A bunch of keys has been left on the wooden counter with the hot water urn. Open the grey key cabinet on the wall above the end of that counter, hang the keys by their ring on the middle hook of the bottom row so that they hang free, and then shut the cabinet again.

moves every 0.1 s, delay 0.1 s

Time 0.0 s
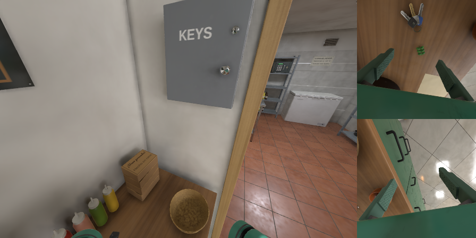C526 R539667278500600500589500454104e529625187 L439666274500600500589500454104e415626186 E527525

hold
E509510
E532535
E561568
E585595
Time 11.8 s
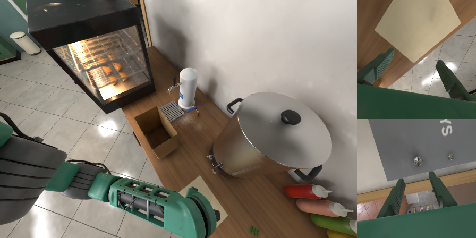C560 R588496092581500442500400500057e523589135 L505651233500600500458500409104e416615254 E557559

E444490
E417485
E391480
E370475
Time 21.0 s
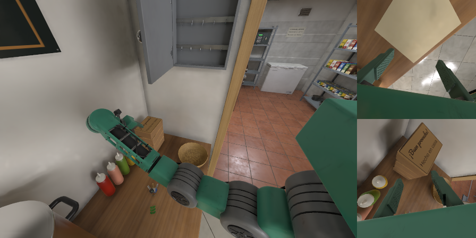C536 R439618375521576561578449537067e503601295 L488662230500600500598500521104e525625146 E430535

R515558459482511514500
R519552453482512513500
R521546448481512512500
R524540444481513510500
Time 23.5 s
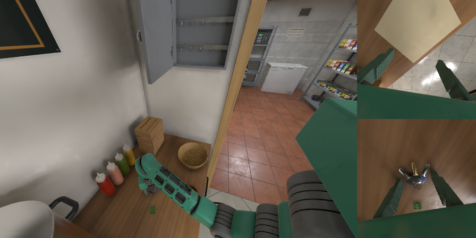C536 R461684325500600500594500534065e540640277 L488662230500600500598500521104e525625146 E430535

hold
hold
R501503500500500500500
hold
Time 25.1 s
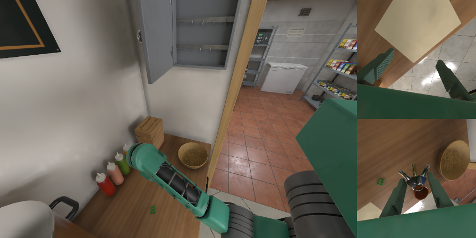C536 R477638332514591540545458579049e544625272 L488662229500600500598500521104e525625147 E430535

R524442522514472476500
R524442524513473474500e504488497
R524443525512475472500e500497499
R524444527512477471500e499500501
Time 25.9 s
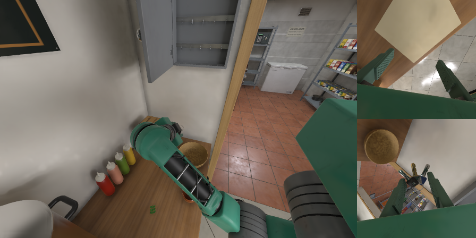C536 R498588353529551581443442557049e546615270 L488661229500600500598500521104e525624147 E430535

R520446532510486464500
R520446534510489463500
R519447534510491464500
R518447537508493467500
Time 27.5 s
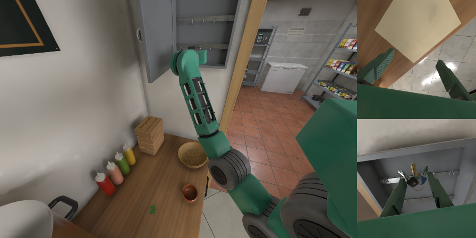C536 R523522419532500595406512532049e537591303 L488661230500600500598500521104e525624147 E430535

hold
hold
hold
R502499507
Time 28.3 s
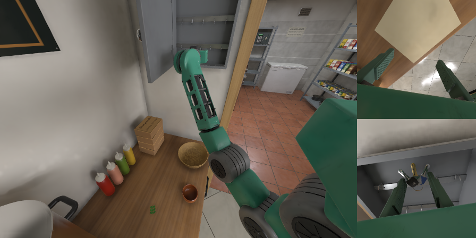C536 R526523426532500595406511532049e538589307 L488661230500600500598500521104e525624147 E430535

R504501510
R503502508
R502503507
R502505506
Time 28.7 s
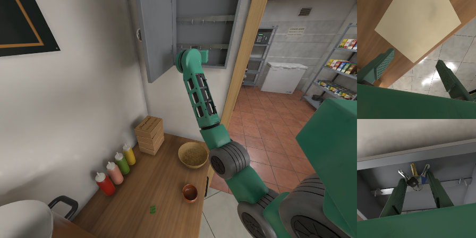C536 R527524430532500595406510532049e539588309 L488661229500600500598500521104e525624147 E430535

R501506504
R501505502
hold
hold
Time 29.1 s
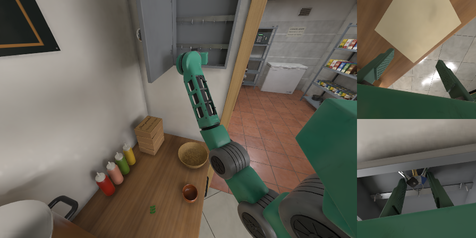C536 R528526432532500595406510532049e539589309 L488661229500600500598500521104e525624147 E430535

hold
R500500500500500500523
hold
hold
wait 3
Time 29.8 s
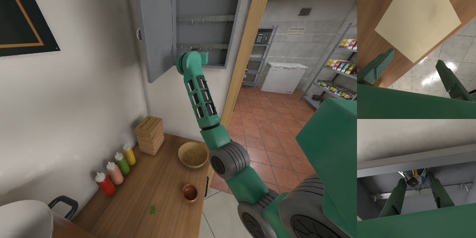C536 R528526432532500595406510532054e539589309 L488661229500600500598500521104e524624147 E430535

hold
hold
hold
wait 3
R496500488
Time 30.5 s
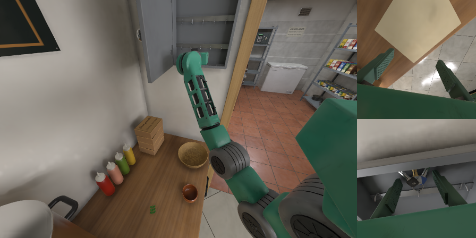C536 R528526432532500595406510532072e539589309 L488661230500600500598500521104e524624147 E430535

R491500475500500500460
R486500462500500500460
R483499453500501500460
R480499446501502501500e490516478 Le500499500
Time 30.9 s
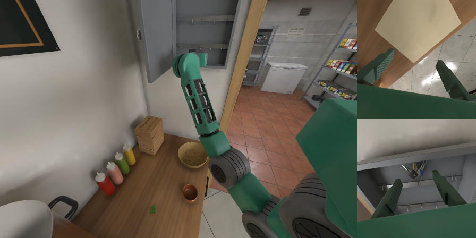C536 R523525419532500595406510532070e538592304 L488661230500600500598500521104e524624147 E430535

R477500442501503502460
R474500440500504502460
R474498439501505503460
R473499440501505503460
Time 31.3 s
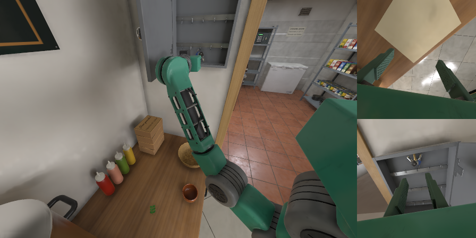C536 R513524395536499593407508536036e534597294 L488660230500600500598500521104e524623147 E430535

R473499439501505502500
R473499439500505502500
R473499439500505503500
R471498441501505503500
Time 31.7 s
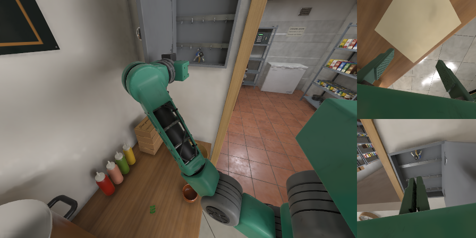C536 R501524369542500591409504542000e528598284 L488660229500600500598500521104e524623147 E430535

R467499445501505502500e475494481 Le500499500
R456500457501506502500
R445499473500506501500
R439499492500505500500
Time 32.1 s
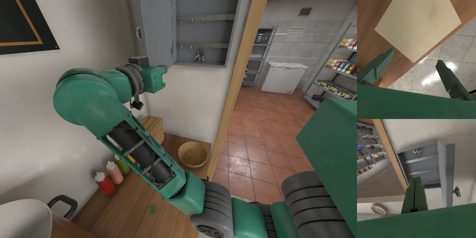C536 R485524349548500588412500548000e518595276 L488660229500600500598500521104e524623147 E430535

R443499507500504500500
R457500525
R476499538
R502500539
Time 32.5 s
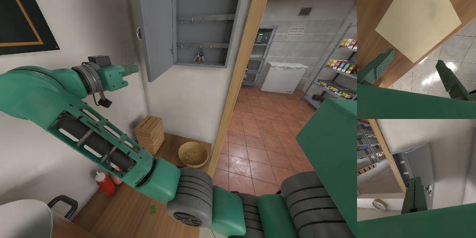C536 R464524354553500585415500553000e504582278 L488660229500600500598501521104e525623146 E430535

R524500530
R538501516500497500500
R546500505500496500500
R549500500500496500500
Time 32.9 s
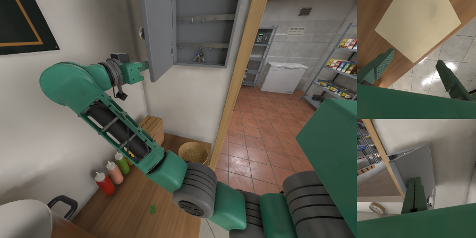C536 R475524364551500586414500551000e508584284 L488660230500600500598500521104e525623146 E430535

R550500500500496500500
R549500502500496500500e531521496 Le500499500
R549500505500496500500
R548500509500496500500
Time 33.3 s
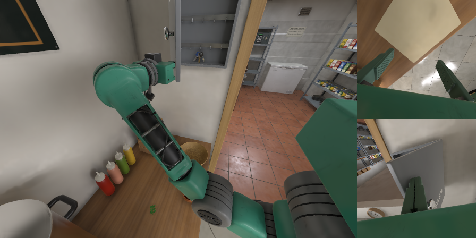C536 R496523364545500589411500545000e521595282 L488660229500600500598500521104e525623147 E430535

R547500513500496500500
R547500517500497500500
R545500520500496500500
R543500524500496500500
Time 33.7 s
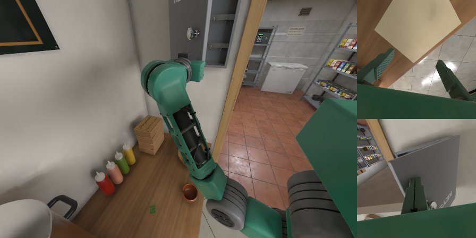C536 R516524371539500592408500539000e532602283 L488660229500600500598500521104e525622146 E430535

R541500527500496500500
R538500530500496500500
R536500533500496500500
R533501535500496500500
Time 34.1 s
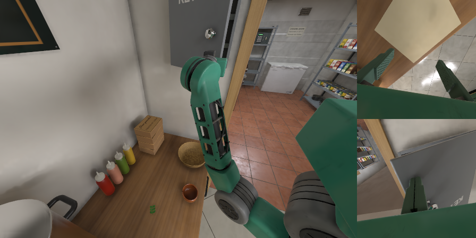C536 R534523382533500594406500533000e541606287 L488660229500600500598500521104e525622146 E430535

R530500536500496500500
R524500533500496500500
R518500529500496500500
R513501525500497500500
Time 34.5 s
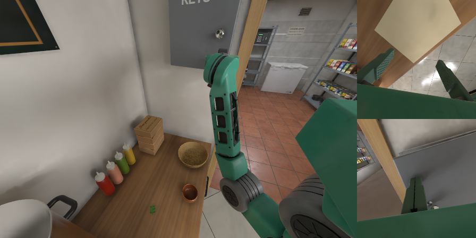C536 R546523397528500596404500528000e548606293 L488660230500600500598500521104e525622146 E430535

R510501522500498500500
R507501518
R506501516500499500500
R505500514500498500500
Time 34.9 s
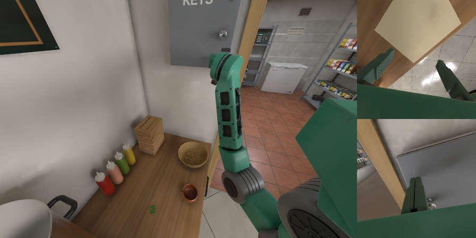C536 R550523405526500597403500526000e550605297 L488660230500600500598500521104e525622146 E430535

R505500513
R503500507
R501500503
hold
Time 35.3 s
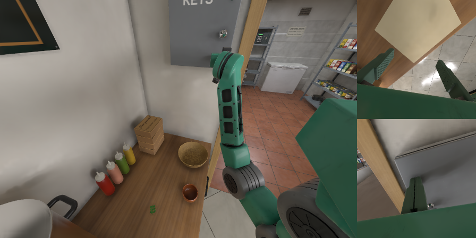C536 R552523409524500597403500524000e551604300 L488660229500600500598500521104e525622146 E430535

hold
R497500490500500500540
R494500476500500500540
R491500461500500500540
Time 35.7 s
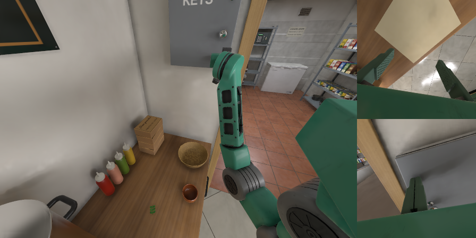C536 R551523406524500597403500524000e551604299 L488660230500600500598500521104e525622146 E430535

R489500453500500500540
R488500451500500500540
R489500454500500500540
R492500465500500500540
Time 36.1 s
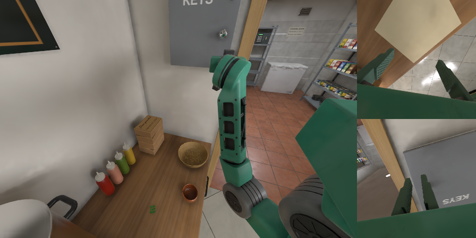C536 R546523387524499597403500524027e550609290 L488660229500600500598500521104e525622147 E430535

R495500476499500500540
R497500488499500500540
R499500496
hold
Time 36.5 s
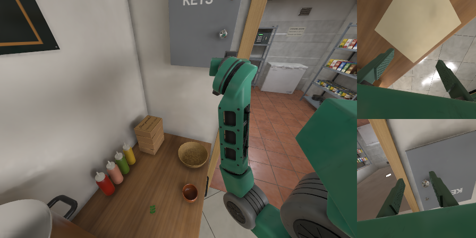C536 R544524378523500597403500523063e549610285 L488660229500600500598500521104e525622146 E430535

hold
hold
hold
hold
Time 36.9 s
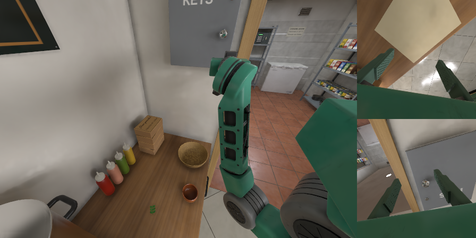C536 R544524378524500597403500524080e549610285 L488660229500600500598500521104e525622146 E430535

hold
hold
hold
hold
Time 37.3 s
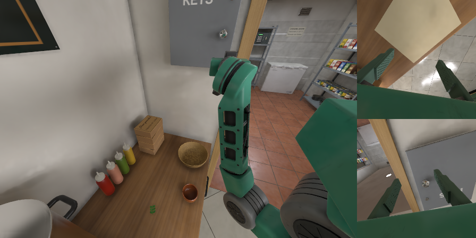C536 R544524378524500597403500524080e549610285 L488660229500600500598500521104e525622146 E430535

hold
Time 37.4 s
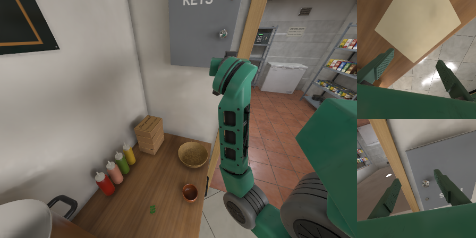C536 R544524378524500597403500524080e549610285 L488660230500600500598500521104e525622146 E430535

hold
hold
hold
hold
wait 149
done
